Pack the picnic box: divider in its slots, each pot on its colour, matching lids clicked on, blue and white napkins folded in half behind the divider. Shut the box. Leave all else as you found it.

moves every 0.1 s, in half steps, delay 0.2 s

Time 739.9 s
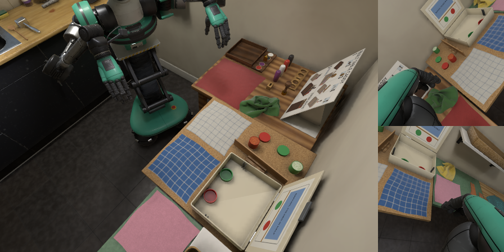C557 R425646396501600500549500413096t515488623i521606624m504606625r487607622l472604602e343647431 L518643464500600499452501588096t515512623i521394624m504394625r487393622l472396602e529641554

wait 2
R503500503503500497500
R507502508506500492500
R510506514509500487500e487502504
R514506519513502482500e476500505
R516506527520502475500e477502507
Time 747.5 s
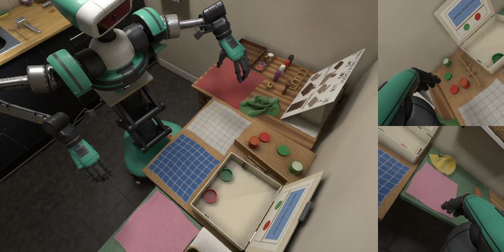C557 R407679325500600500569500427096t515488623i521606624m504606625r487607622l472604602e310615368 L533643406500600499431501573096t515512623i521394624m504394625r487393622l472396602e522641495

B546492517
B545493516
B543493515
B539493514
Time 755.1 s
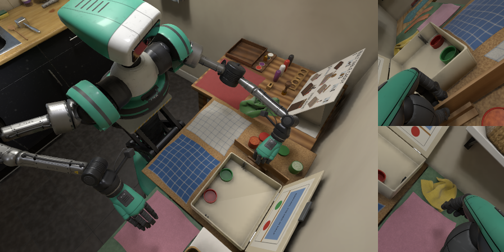C557 R447679290500600500576500435096t515488623i521606624m504606625r487607622l472604602e346615322 L563717348494600494573508568000t514463624i521447625m502449625r490460561l479460555e539669432

L498432499t503473488i501517492m502511493r500499497l500499498e513474509
L491418496500498500500e513470511
L483420492501494502500t501473488i496515493l500499498e511476509
L477436486501486502500i495513494r500499499l500499498
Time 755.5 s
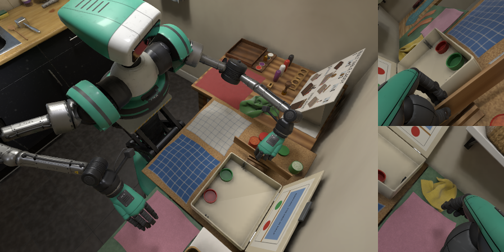C557 R447679290500600500576500435096t515488623i521606624m504606625r487607622l472604602e346615322 L562705347494600494573508568000t516463624i525449625m508448625r490459558l478459553e541665434

L472460481500478500500
L470480475500470500500
L470494475500464500500r499499499
L470498475498460501500
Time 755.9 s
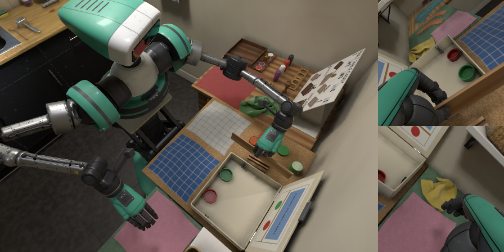C557 R447679290500600500576500435096t515488623i521606624m504606625r487607622l472604602e346615322 L557695344495600494562508578000t516463624i523448625m508448625r490458557l478458551e542664437

L470498475498460501500
L469500473500460500500
L469500473500460500500
L470500475500460500500
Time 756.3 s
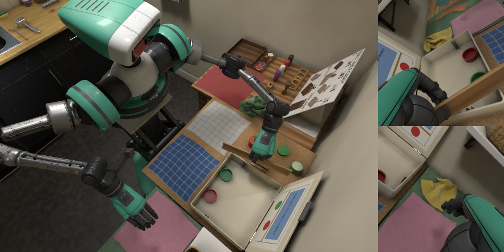C557 R447679290500600500576500435096t515488623i521606624m504606625r487607622l472604602e346615322 L551695338497600492538509592000t516463624i523448625m508448625r490458556l478458551e541666442

L470500475500460500500m497514492r500499500
L469498473500460500500
L469498473500460500500e500498492
L469498473499460498500
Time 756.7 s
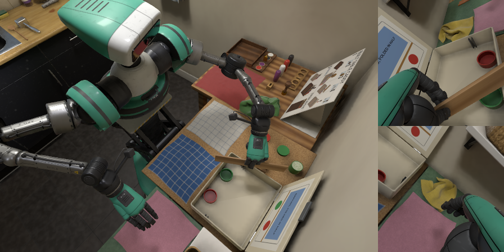C557 R447679290500600500576500435096t515488623i521606624m504606625r487607622l472604602e346615322 L545695333499600492510508599000t516463624i523448625m509448625r490457556l478458551e541667442

L471498473499460498500
L469498473500460500500
L469500473500460500500
L471498473500460500500
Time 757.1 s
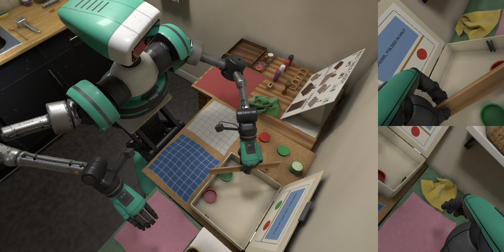C557 R447679290500600500576500435096t515488623i521606624m504606625r487607622l472604602e346615322 L539695327502600492481508598000t516463624i523448625m509448625r490457556l478458551e540668438

L469498473500460500500
L469498473499460498500i497513494m496515491
L470500475499460498500
L469500473500460500500
